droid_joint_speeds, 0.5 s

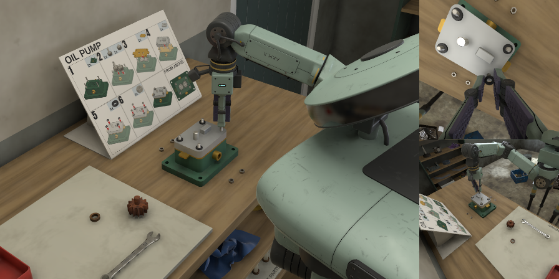R joints 75 112 -72 95 -65 105 -19, 665 -185 125, 0 0 -100, 71 -70 0, 16. Torso joints 581. Base. Camera -154 598 848, 61 -55 -57, -67 -75 1

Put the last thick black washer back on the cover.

[0.01, -0.03, -0.03, 0.05, -0.03, -0.04, 0.02, 1.00, 0.000, 0.000, 0.000, 0.000]
